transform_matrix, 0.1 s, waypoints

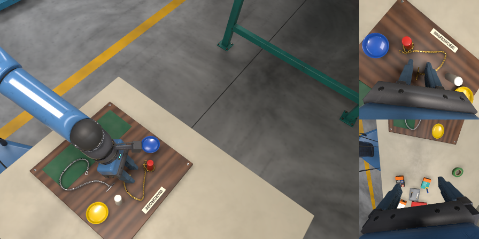R 539 21 247, 2 5 -100, 91 40 3, 94. L 578 357 17, 37 23 -90, 53 -85 0, 32. Base. Camera 839 164 859, -29 44 -85, 74 67 10
right matrix: -0.404 0.914 0.018 0.539 0.914 0.403 0.046 0.021 0.035 0.035 -0.999 0.247; gripper: 0.094
left matrix: 0.760 0.531 0.375 0.578 0.478 -0.847 0.231 0.357 0.440 0.004 -0.898 0.017; gripper: 0.032
base: 0.000 0.000 0.000

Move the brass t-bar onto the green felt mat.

right matrix: -0.404 0.914 0.017 0.539 0.914 0.403 0.046 0.022 0.035 0.034 -0.999 0.246
left matrix: 0.764 0.532 0.364 0.578 0.480 -0.847 0.228 0.357 0.430 0.000 -0.903 0.016
